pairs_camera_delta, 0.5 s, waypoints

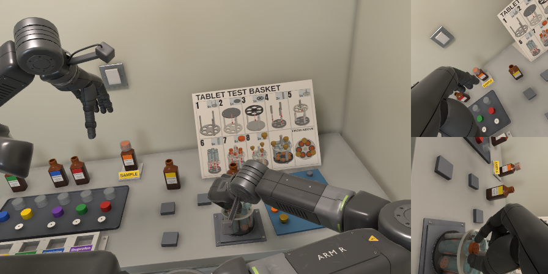R 68 189 872, 34 55 76, -83 -21 52, 9, tips 14 28 125, 16 62 125, 6 43 70, -10 40 62, -21 40 56. L -234 -38 727, 12 85 51, -2 52 -85, 96, tips 15 12 123, 21 -106 124, 4 -106 125, -13 -107 122, -28 -104 102. Base. Camera 721, -11 -85 -51

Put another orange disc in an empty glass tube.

R: grip=+6 thumb thumb_x=+1 thumb_y=-4 thumb_z=-1 index index_x=+0 index_y=+5 index_z=+0 middle middle_x=+0 middle_y=+0 middle_z=+2 ring ring_x=+0 ring_y=+0 ring_z=+2 little little_x=+0 little_y=+0 little_z=+2 | L: position x=+0 y=+0 z=+0 | base forward=+0 left=+0 turn_left=+0.0
